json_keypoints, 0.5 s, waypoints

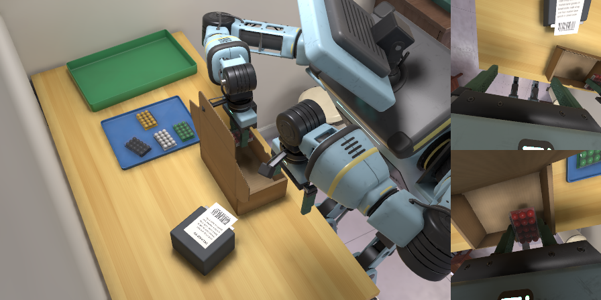R 389 -203 111, -1 0 -100, -2 -100 0, 45. L 422 91 237, 0 0 -100, 0 -100 0, 110. Base. Camera 832 587 1086, -30 -59 -75, -89 46 -1
{"right": {"points": [389.9, -203.2, 230.8, 389.6, -170.8, 110.8, 388.5, -235.9, 110.8]}, "left": {"points": [422.4, 91.4, 357.5, 422.4, 26.4, 237.5, 422.5, 156.4, 237.4]}, "base": [0.0, 0.0, 0.000]}

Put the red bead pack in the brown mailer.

{"right": {"points": [392.3, -198.2, 159.1, 391.9, -170.0, 39.0, 391.0, -226.7, 39.1]}, "left": {"points": [422.3, 91.3, 357.5, 422.3, 26.3, 237.5, 422.4, 156.3, 237.5]}, "base": [0.0, -0.2, 0.000]}
